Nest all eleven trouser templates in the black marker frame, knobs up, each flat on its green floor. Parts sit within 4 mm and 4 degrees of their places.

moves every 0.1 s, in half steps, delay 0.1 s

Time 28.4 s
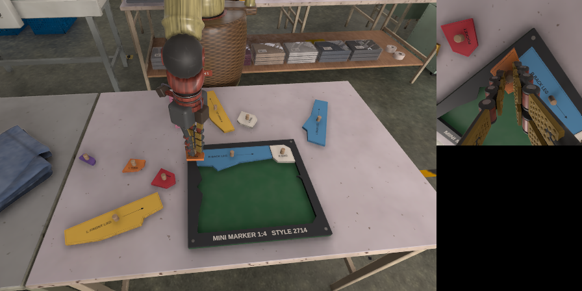C549 R487627355500600500549500587011e486481429

R540524473498478499500
R524530484498482499500
R510530495498490499500
R503524499498496499500
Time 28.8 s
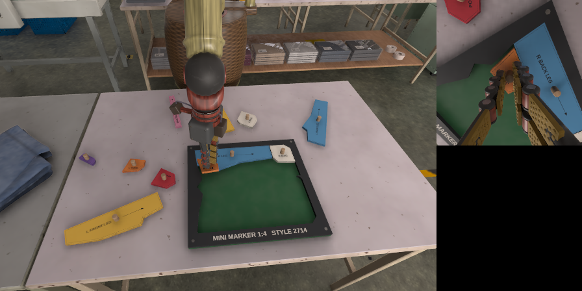C549 R495633350499600500535500593011e492488424

R499512502
hold
hold
hold
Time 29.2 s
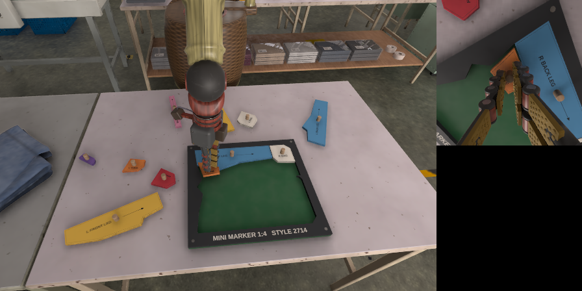C549 R496636350500600500535501594011e492491423

hold
R496496500
R493496500
hold
hold
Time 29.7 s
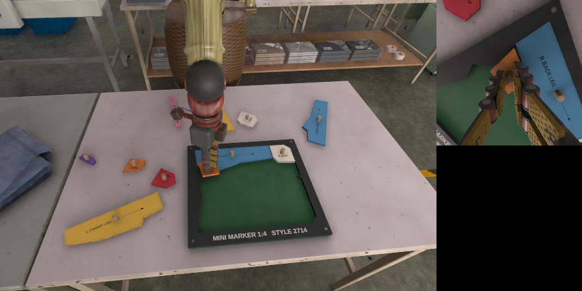C549 R495636350500600500535500594011e492491423

hold
R499498502
R498500503500502500500
R498504503500504500500
R498506503
